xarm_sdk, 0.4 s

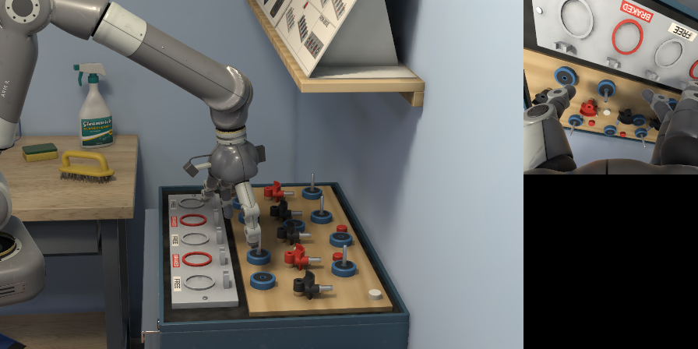R 537 -165 101, 10 0 -99, 10 99 1, 118, tips 0 -74 176, 30 124 158, 0 67 178, -30 124 158. Base. Camera -168 -1582 799, 44 83 -35, 89 -46 2
arm.set_servo_cartesian([536.9, -164.7, 101.4, 179.6, 6.0, 174.0])
arm.set_gripper_position(659)
arm.move_thumb(0.0, -74.3, 176.3)
arm.move_index(30.3, 123.5, 158.1)
arm.move_middle(0.0, 67.0, 178.1)
arm.move_ring(-30.3, 123.5, 158.1)
base.move(0.0, 0.0, 0.0)

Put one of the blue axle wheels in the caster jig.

arm.set_servo_cartesian([550.7, -169.5, 100.3, 178.3, 11.3, 168.6])
arm.set_gripper_position(496)
arm.move_thumb(0.0, -62.3, 175.3)
arm.move_index(30.3, 124.9, 157.1)
arm.move_middle(0.0, 46.9, 177.9)
arm.move_ring(-30.3, 124.9, 157.1)
base.move(0.2, 0.0, 0.0)
